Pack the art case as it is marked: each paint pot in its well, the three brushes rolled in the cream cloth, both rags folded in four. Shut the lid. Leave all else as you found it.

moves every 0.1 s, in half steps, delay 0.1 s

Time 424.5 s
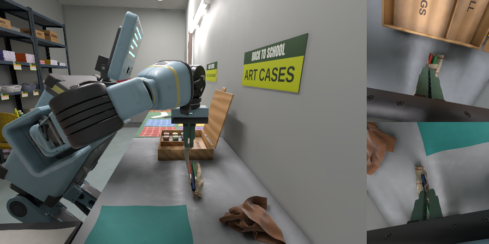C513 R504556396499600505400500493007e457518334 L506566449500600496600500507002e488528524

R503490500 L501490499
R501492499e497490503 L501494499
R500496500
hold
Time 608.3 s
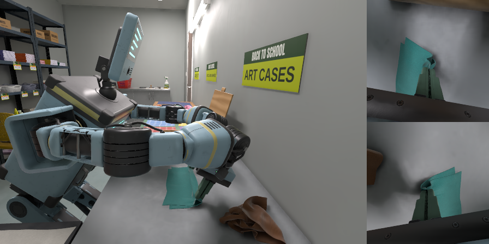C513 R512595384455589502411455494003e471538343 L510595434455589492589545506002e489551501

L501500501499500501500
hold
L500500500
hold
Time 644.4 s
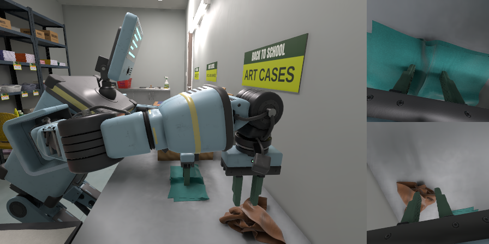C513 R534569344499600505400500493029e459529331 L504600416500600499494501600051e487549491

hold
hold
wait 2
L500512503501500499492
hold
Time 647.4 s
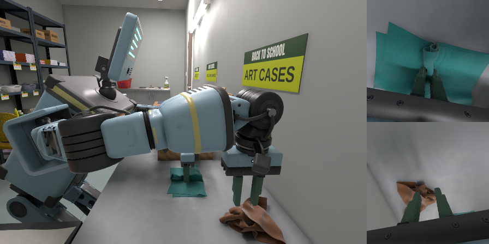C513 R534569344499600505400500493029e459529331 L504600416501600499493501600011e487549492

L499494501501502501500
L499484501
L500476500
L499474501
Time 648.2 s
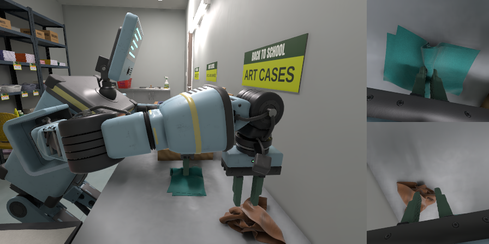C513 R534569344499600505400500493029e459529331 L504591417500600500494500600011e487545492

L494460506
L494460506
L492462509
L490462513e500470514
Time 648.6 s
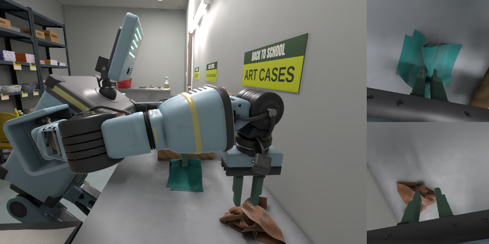C513 R534569344499600505400500493029e459529331 L503583418499600501494499600011e487541492

L490464521e502462518
L488464527e502460527
L485464530e500464531
L485464530e499464533
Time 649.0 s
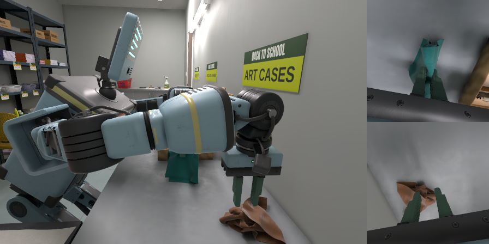C513 R534570344499600505400499493029e459529331 L500574423499600501494499600011e487533497

L486466531e498462531
L486470528e497472528
L490474521
L493484513
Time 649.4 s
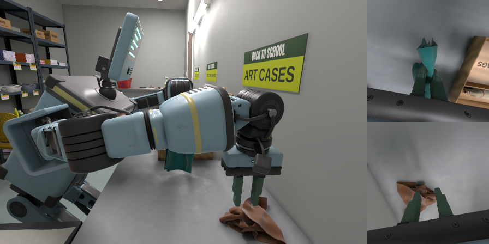C513 R534569344499600505400500493029e459529331 L497567429500600500494500600011e487526504

L497492506
hold
hold
hold
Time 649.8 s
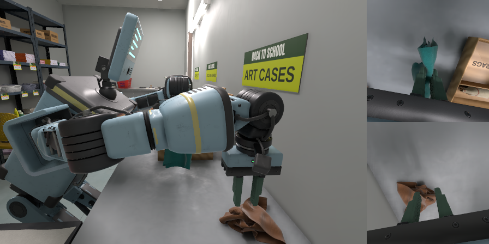C513 R534569344499600505400500493029e459529331 L496565431499600500494499600011e487525505

hold
hold
hold
hold
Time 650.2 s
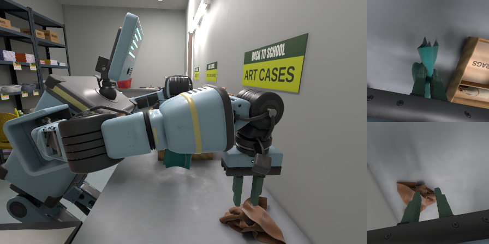C513 R534570344499600505400500493029e459529331 L496565431499600501494499600011e487525505

hold
hold
hold
hold
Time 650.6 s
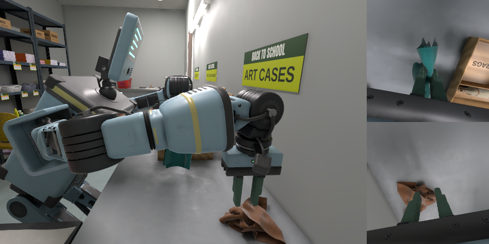C513 R534570344499600505400500493029e459529331 L496565431499600501494499600011e487525505

hold
hold
hold
L499500510
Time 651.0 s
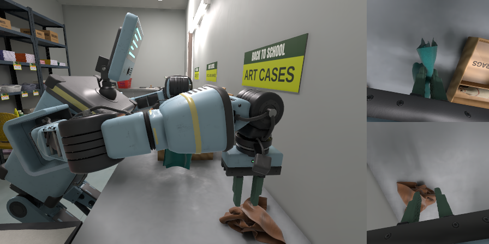C513 R534570344499600505400500493029e459529331 L496565431499600501494499600011e487525505

L497500523499498499500
L495498540
L495498554497500500500
L494500561494500500500
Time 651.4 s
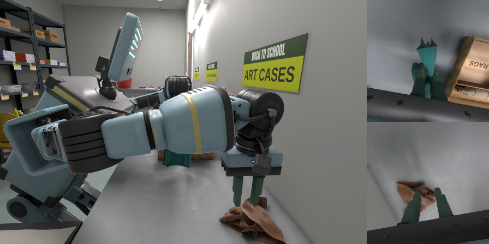C513 R534570344499600505400500493029e459529331 L495565436500600500493500600011e487525511

L494500564
L494500564497500500500e494502569
L492500562494500500500
L494504558493500499500
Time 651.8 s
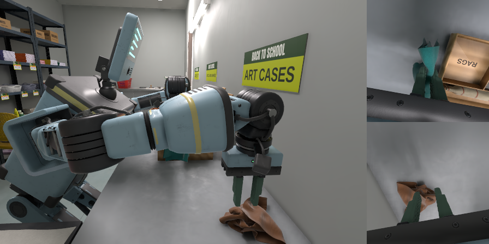C513 R534570344499600505400500493029e459529331 L494565450500600496493504600011e487527526

L496506552492500500500
L498508548490500502500
L498510545489500500500
L498514542487500499500
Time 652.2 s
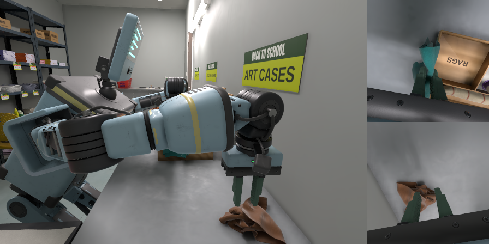C513 R534570344499600505400500493029e459529331 L493566462501599489493511599011e484531541

L498516540487500499500
L498518537489500500500
L498520534489500500500
L498524534486500500500
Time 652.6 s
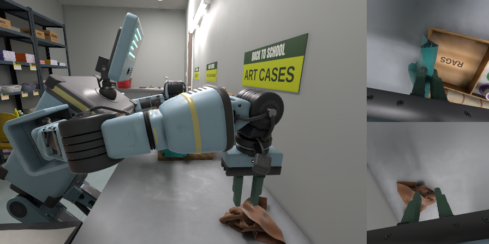C513 R534569344499600505400500493029e459529331 L492569470502598480493520598011e480537554

L498526534486500500500e465522556
L498524531487500499500e467524548
L499524527487500499500e467528546
L499526527487500499500e465526541
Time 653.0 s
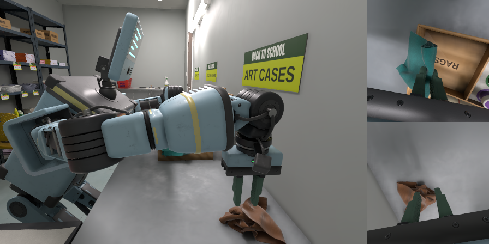C513 R534569344499600505400500493029e459529331 L492574478503595470494530595010e473543566

L499526527489500500500e462522544
L497526525489500500500
L499524524489500500500
L499522524492500500500
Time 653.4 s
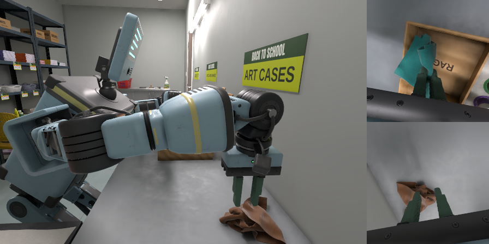C513 R534570344499600505400500493029e459529331 L491580484503592461494539592008e465548575

L499522524493500499500
L499520521493500499500
L497518520494500500500
L499514516496500501500
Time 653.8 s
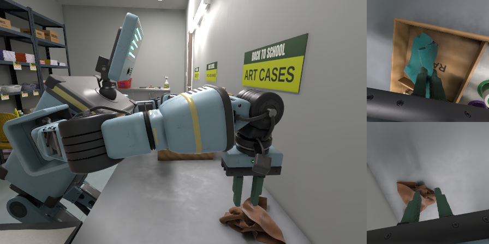C513 R534570344499600505400500493029e459529331 L491585489504589456494545589008e457552581

L500510508497500500500
L501504504
hold
hold
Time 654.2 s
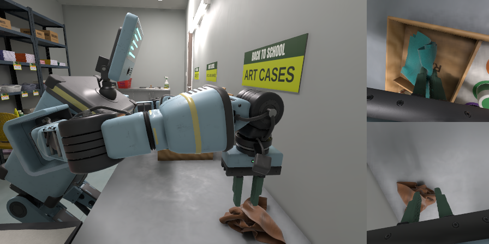C513 R534570344499600505400500493029e459529331 L491587491504588454494547588008e454553584

L500504503
L500506508499500501500
L499510513497500500500
L500514514497500500500
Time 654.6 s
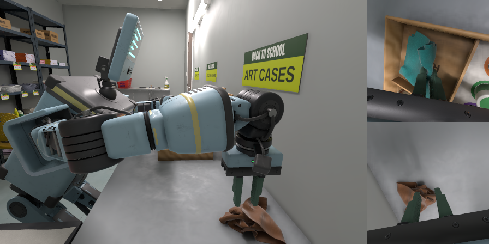C513 R534570344499600505400500493029e459529331 L491588492503588453494547588008e453553584

L500516514497500500500
L500516511497500500500
L499516510497500500500
L500514508
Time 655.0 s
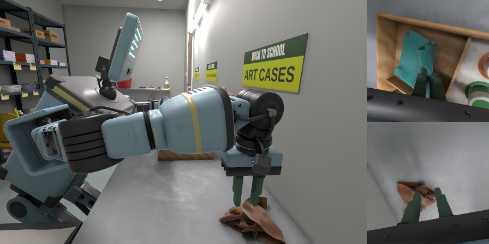C513 R534570344499600505400500493029e459529331 L491592495504587451494549587008e449554587

L499512507499500501500
L500508506
L500504503
L500502500
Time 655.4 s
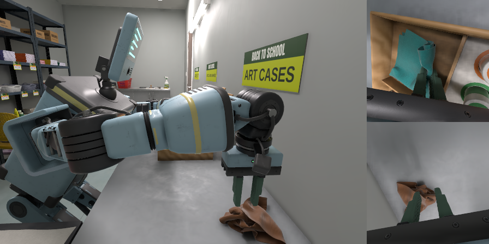C513 R534570344499600505400500493029e459529331 L491594497503587450494550586008e447555588

hold
hold
L500500500500500500514
hold
hold
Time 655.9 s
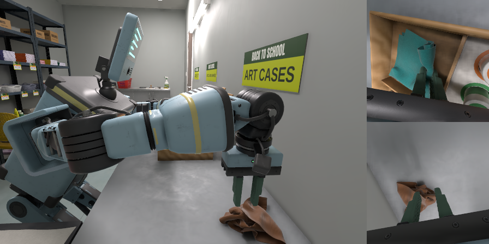C513 R534570344499600505400500493029e459529331 L491594497503587450494550586017e447555588

hold
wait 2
L500496503
L500494506
L500490508501500499500
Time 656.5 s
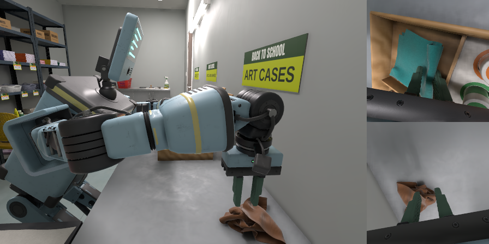C513 R534570344499600505400500493029e459529331 L491594497503587450494550586022e447555588

L500488511
L500486511
L499484513503500500500
L499480516506500500500
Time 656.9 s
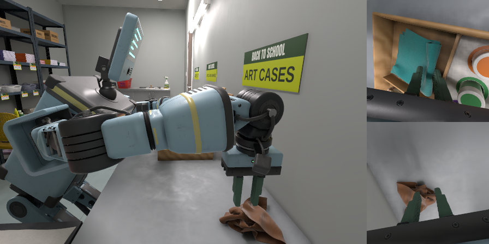C513 R534570344499600505400500493029e459529331 L491591499504587451494549587022e445554589

L499476516508500500500
L500474514510500501500
L499472510513500501500
L500468500518500501500
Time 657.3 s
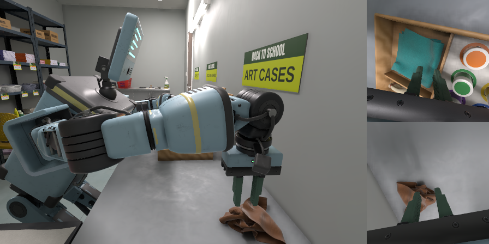C513 R534570344499600505400500493029e459529331 L490586503503590457494543590022e445552589

L501464490527500501500e556472465
L501464484530500501500
L501464482530500501500
L501470484524500501500
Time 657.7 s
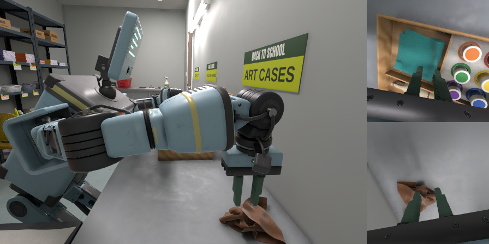C513 R534570344499600505400500493029e459528331 L490578500502597475494525597022e456546582

L500476489518500501500
hold
L500496500503500500500
hold
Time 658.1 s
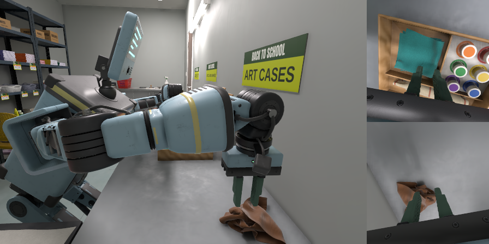C513 R534570344499600505400500493029e459528331 L491574498501599486493514599022e464542575

hold
R504506510500494500503
R510514521501488499500
R515522534501482499500
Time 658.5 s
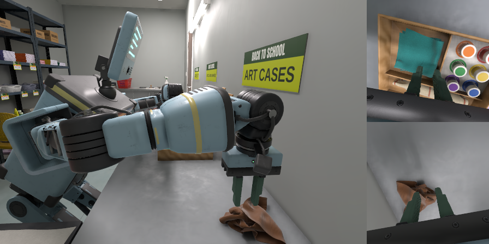C513 R535570345499600505400500490032e460529332 L491573498502599486493514599022e465542575

R516526541500476500500
R516528544500474500500
R515528539500476500500
R512526531500482500500
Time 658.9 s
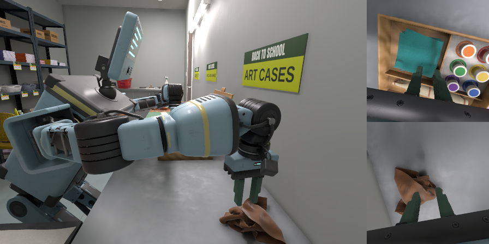C513 R538576354499600505404500473032e463531335 L491573499502599486493514599022e464542575

R509524520500486500500
R504520513500490500500
R503514508501494499500
R501506504
